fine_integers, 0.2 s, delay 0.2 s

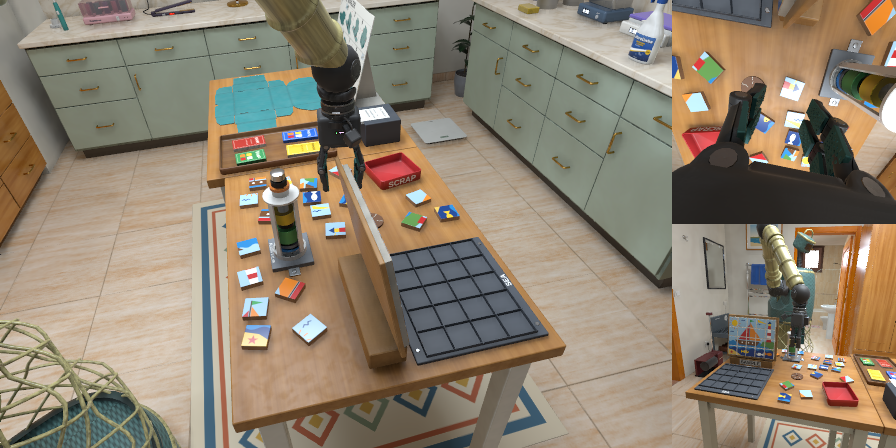R 775 -344 151, -1 0 -100, -74 67 1, 55. Base. Camera 238 -892 653, 53 57 -63, 70 -71 -6
77469,-34388,15092,12727,-28638,-40,5532,0,0,0

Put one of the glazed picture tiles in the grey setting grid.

77148,-32492,6184,12342,-28919,6,5534,12,0,1
